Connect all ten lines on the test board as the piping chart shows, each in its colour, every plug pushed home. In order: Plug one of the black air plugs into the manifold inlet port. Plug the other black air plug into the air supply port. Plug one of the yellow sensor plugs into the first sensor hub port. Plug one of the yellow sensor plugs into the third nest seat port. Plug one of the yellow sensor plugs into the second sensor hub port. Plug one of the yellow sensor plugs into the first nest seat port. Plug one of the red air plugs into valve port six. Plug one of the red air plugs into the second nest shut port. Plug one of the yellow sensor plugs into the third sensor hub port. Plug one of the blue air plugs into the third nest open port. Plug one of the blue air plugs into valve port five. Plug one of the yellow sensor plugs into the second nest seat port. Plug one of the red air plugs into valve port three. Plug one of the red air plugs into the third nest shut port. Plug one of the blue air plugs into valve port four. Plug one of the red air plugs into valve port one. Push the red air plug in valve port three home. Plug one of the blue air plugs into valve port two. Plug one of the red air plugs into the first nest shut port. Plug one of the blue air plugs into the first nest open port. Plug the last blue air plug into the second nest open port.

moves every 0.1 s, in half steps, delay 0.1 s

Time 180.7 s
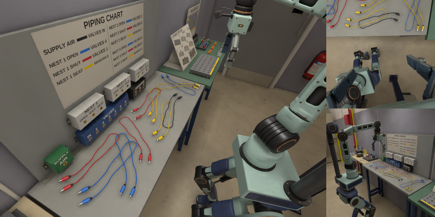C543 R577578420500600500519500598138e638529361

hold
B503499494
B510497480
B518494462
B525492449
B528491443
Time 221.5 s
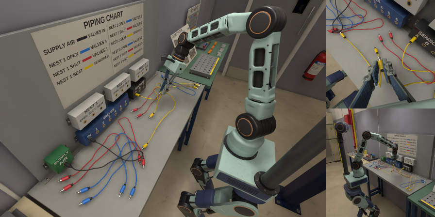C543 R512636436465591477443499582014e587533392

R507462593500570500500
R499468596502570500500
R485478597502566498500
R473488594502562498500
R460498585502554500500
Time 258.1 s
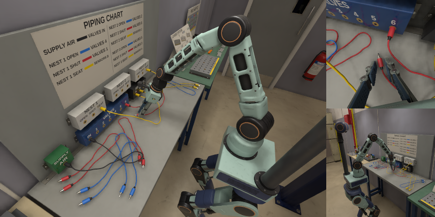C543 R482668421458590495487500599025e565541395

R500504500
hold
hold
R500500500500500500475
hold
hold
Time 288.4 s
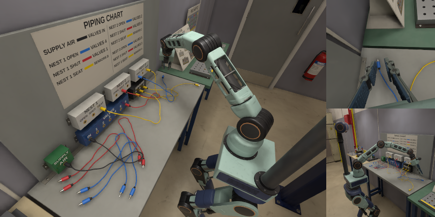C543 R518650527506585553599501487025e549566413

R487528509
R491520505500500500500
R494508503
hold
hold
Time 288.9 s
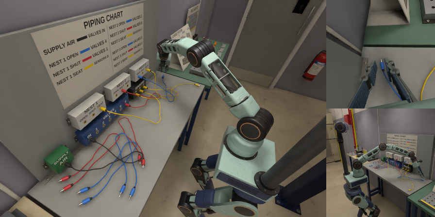C543 R514656529506585553599501487025e547573416

hold
R498518496500502500500
R497536494500506498500
R496544496
R498538498500502500500
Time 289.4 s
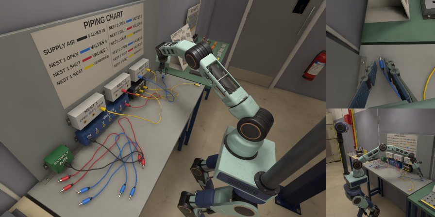C543 R513662528508585553599500484025e545575416

R500532498
R500526498
R500518500
R500510500
R500504500
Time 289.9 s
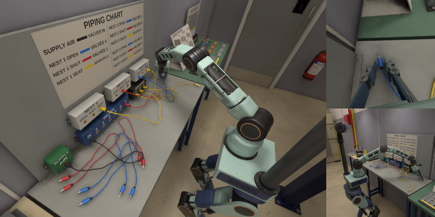C543 R513669528508585553599500484025e543579417

hold
R500500500500502500490
R500500500500502500475
hold
hold
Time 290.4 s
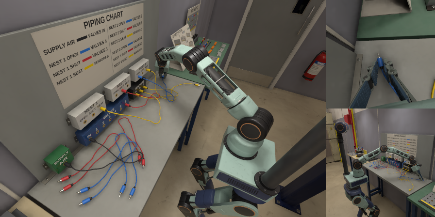C543 R513669528509585553599501483018e543579417

hold
hold
hold
hold
R500484500
R502468496
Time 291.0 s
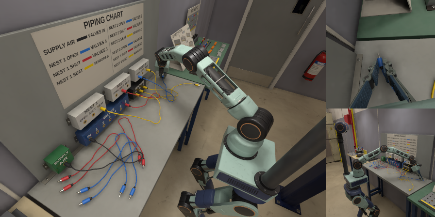C543 R513669528509585552599500483013e543579417

R516452481
R530442463500498500500
R535436431500494500500
R535438405500492500500
R526446390498488498500
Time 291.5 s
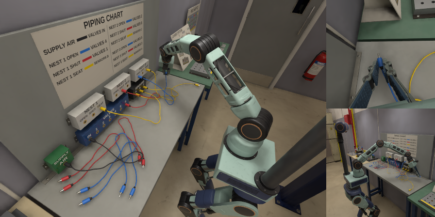C543 R519656519507584553599501486013e547563408

R519452385498484498500
R515454385498482498500
R509452380498480498500
R505456382498480498500
R503458380498478498500
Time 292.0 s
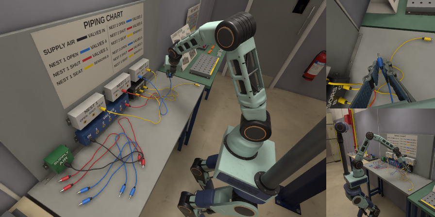C543 R524641484497584555600501504013e560539382

R499460379498476498500
R497462379498474498500
R495462377498474498500
R493464381498474498500
R487468380498470498500
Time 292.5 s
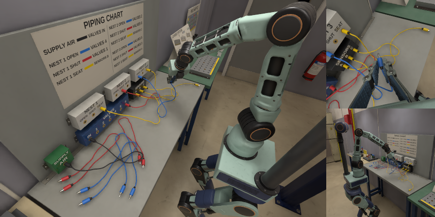C543 R523630451484584552596501528013e587526365

R483470380498468498500
R477474377498466498500
R471480379498464498500
R457492385498462500500
R441506396498460500500
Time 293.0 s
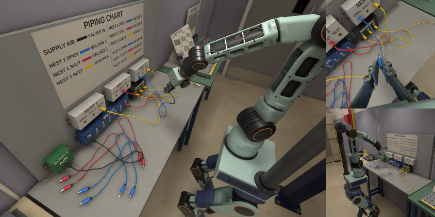C543 R516623417469584545582500557013e613526365

R421530422498458500500
R406552455498458500500
R403568487498462500500
R409570511500468502500
R411570528502474502500
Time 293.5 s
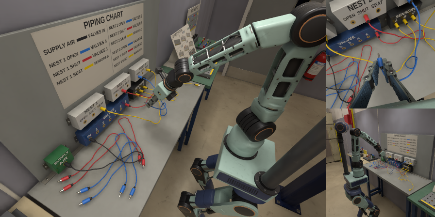C543 R494636403457585530556500583013e596525362

R414570538502480502500
R420572541500484502500
R426568537500488502500
R441552527
R456538520500498502500
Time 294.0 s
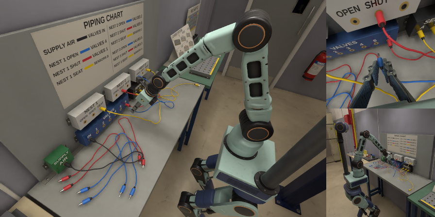C543 R473655412452585523542499591013e565533368

R468526515
R477520510
R487510505
hold
hold
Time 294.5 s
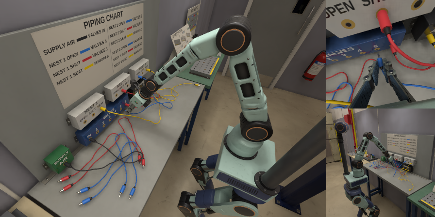C543 R466660415451584523542500591013e557539373

R494498503
R487498505
R487498505
R489500505500500502500
R489500505
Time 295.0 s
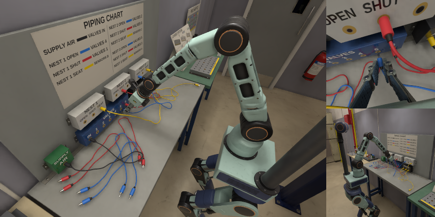C543 R464660416452585523542500591013e555539373

R489500505
R489500505
R485500507
R483498508
R479498510
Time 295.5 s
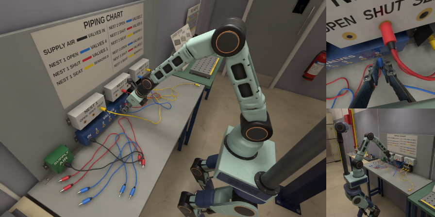C543 R462660417451584522542500591013e554541375

R479498510
R473498513
R473498513
R479498510
hold
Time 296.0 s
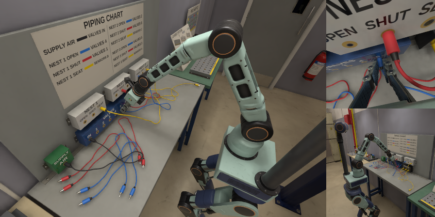C543 R459660418453586521542500591013e552542375

hold
R487498507
R498498502
R502498500
R506498499
hold
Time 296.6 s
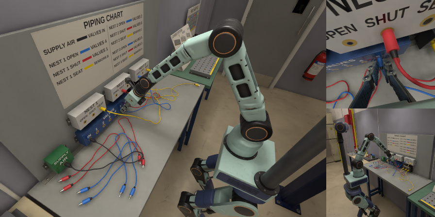C543 R459660418451584522542500591013e552542375

hold
R506498499500500500511
hold
hold
R500500500
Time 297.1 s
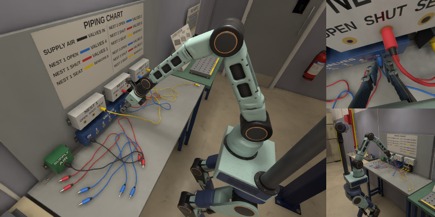C543 R460660418450584523542500591024e553541375

R500498500
R506486497
R517468494
R531444487e545468470
R542426480500502498500e560462457
